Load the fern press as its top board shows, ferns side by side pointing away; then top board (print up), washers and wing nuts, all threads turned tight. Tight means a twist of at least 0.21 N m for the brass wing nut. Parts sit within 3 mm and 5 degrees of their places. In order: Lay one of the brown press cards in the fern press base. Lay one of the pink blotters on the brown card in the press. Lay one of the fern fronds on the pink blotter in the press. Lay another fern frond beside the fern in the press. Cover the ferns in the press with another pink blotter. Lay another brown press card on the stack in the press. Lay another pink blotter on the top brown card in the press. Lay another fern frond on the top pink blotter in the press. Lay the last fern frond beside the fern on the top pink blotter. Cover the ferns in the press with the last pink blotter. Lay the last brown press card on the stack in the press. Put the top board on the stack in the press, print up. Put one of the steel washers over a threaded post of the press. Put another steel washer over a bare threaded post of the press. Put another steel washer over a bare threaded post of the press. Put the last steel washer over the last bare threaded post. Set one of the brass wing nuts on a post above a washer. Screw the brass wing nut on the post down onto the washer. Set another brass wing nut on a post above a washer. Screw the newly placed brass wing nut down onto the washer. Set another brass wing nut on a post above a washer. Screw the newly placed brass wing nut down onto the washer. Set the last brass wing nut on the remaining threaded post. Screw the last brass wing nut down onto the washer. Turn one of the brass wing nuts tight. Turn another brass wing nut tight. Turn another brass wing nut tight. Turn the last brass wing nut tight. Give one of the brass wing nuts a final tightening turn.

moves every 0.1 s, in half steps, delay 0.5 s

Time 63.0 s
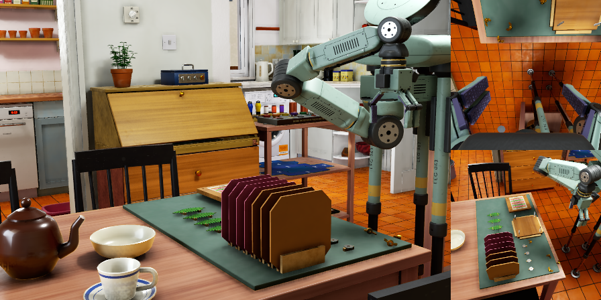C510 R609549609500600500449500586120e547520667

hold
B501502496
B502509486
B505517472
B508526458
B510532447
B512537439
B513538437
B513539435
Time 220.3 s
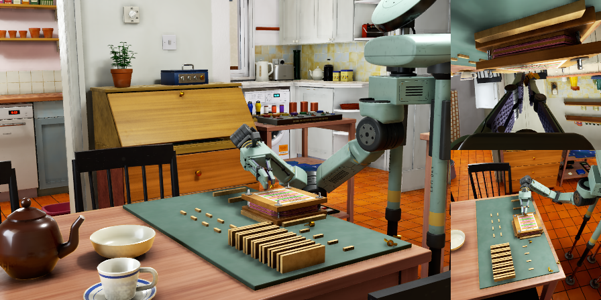C510 R530591636527537411596491525008e576620730

R500510500500500500509
R500508500
hold
hold
R500500500500500500505
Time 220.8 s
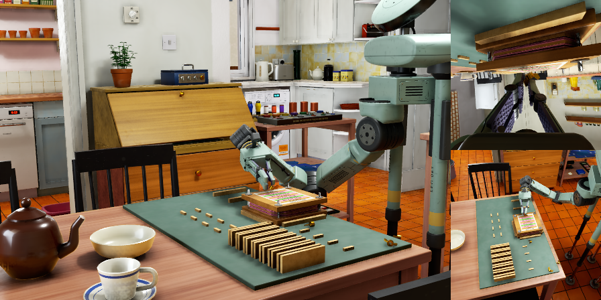C510 R530591636527537411596491525008e576620730

R500496500
R500494500500500500507
R502492499
R500490500501500502500
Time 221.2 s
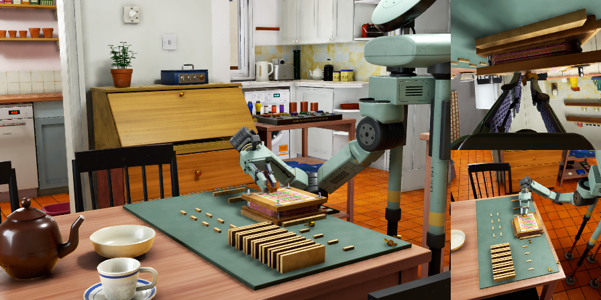C510 R530593636527537411596491525017e577621729

R500482500512500504500
R500476500523498508500
R502476499529494521500
R502482499532486531500
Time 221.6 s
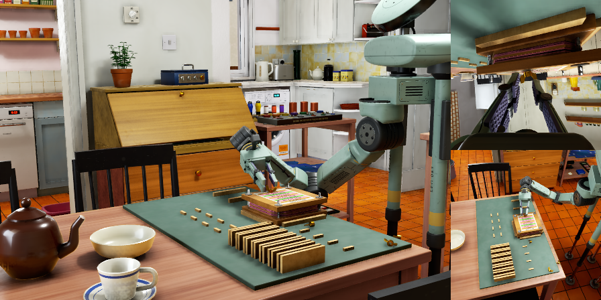C510 R530592636527537411596491525025e577620729

R503490498531476544500
R503498498531466551500
R504502495534456555500
R504500495534452552500
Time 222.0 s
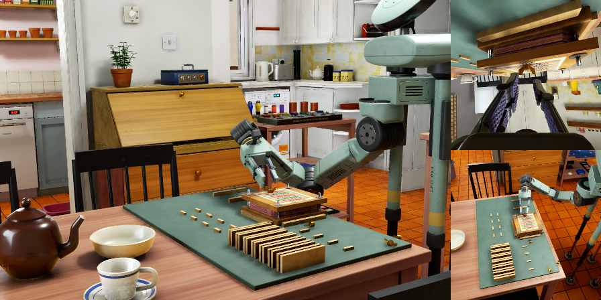C510 R530589636526545415596491525027e573614732

R505500497534448549500e453402492
R503500498535446544500e462380502
R503498498538444540500e464366491
R505498497539442534500e467366481
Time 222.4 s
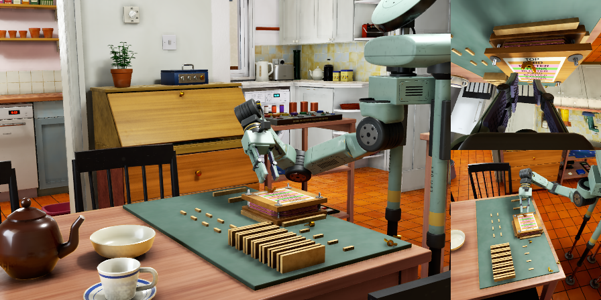C510 R530587636521569431591512540027e563599734

R503498498538440530500e475370471
R503500498540440526500e484360463
R503500498534448517500e491382462
R503502498527462510500
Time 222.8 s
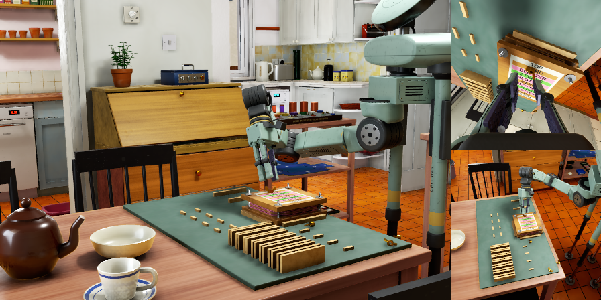C510 R531587635514589457563526573027e553579733

R500508500513478505500
R499510498
R500506500501500502500
R500502500
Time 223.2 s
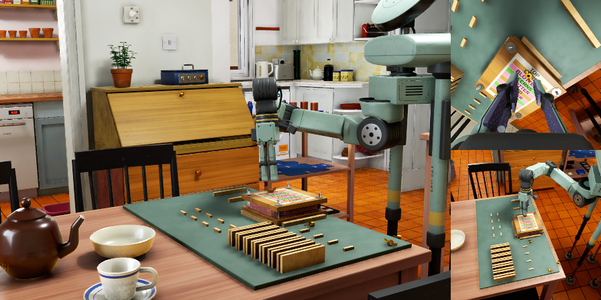C510 R532587634504599487521512597027e547552727

R500502500500500500500
hold
hold
R498508501500506500500
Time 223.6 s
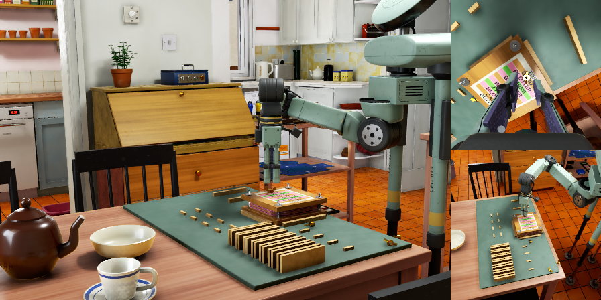C510 R532588634500600500503500600027e546543722

R497518502500510500500
R498522504500510500500
R498522501500506500500
R498520501
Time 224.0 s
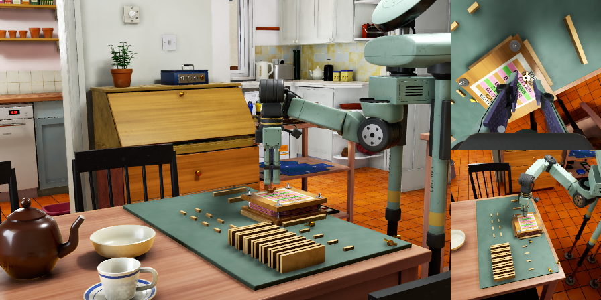C510 R532588634500600500503500600027e546543722

R500518500
R500512500
R500508500
hold
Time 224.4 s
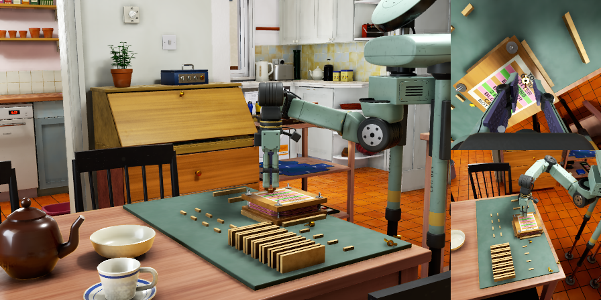C510 R532591634500600500508500600027e546544723

hold
R500500500500500500473
hold
hold
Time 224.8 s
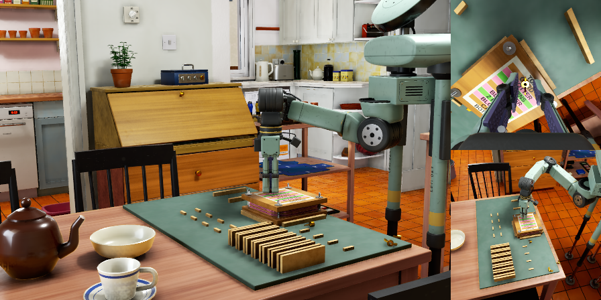C510 R531595635500600500509500600027e546545723

hold
hold
hold
hold
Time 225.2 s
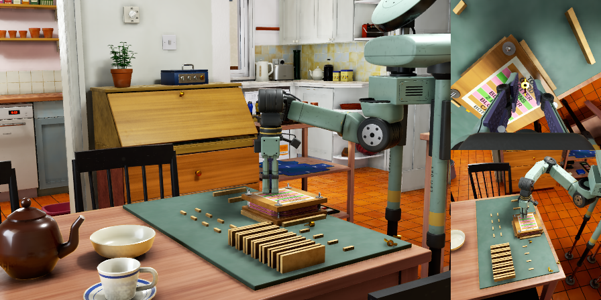C510 R531595635500600500509500600025e546546723

hold
hold
hold
R509476496500498500500
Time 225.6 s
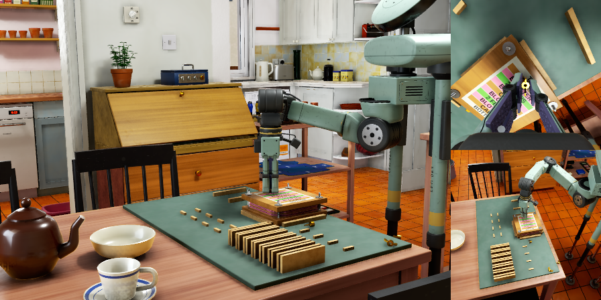C510 R531595635500600500509500600012e546546723

R519454489500492500500
R532452483500472500500
R543470477500446500500e492484481
R554484472500418500500e494474477
